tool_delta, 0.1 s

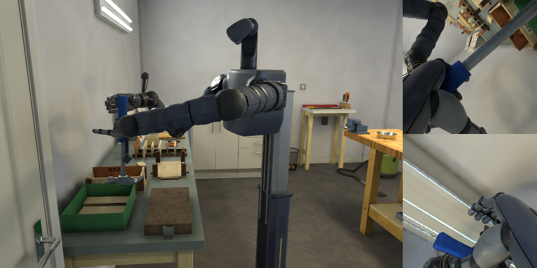R -296 132 1131, 17 0 -99, -99 0 -17, 77, tips 15 1 124, 21 93 125, 4 92 126, -12 93 122, -27 93 108. L -338 240 1080, -88 9 46, -47 -25 -85, 67, tips 15 12 123, 15 -96 126, 6 -44 74, -10 -38 69, -22 -35 65. Base. Camera 568, 0 22 97, 100 0 0

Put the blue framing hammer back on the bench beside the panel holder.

R502495526500500496485t500510500i500494500m500495500r500494500l500496501 L499500499500501500501t500500500i500501500m501498495r499494492l499493488 B500500500
